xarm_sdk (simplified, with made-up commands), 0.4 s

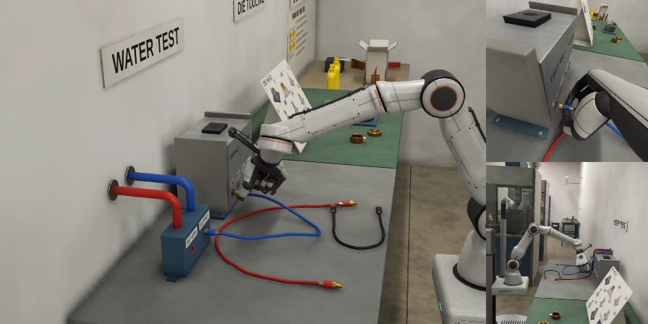R 733 -107 44, 46 -1 -89, -17 -98 -8, 1, tips 24 51 154, 26 82 156, 9 64 89, -14 61 79, -32 59 72. Base. Camera 442 1514 777, 16 -92 -35, -99 -17 -2
arm.set_servo_cartesian([733.2, -107.2, 44.4, -174.7, -27.1, -12.4])
arm.set_gripper_position(7)
arm.move_thumb(23.7, 50.5, 153.9)
arm.move_index(26.2, 81.7, 155.8)
arm.move_middle(9.2, 64.2, 88.9)
arm.move_ring(-14.4, 60.9, 79.3)
arm.move_little(-31.6, 59.3, 71.9)
base.move(0.0, 0.0, 0.0)

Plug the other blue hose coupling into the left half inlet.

arm.set_servo_cartesian([745.2, -106.4, 47.1, -174.8, -26.5, -13.6])
arm.set_gripper_position(0)
arm.move_thumb(29.6, 82.7, 134.8)
arm.move_index(32.3, 51.7, 135.8)
arm.move_middle(9.2, 64.2, 89.9)
arm.move_ring(-14.4, 60.9, 80.3)
arm.move_little(-30.6, 59.3, 72.9)
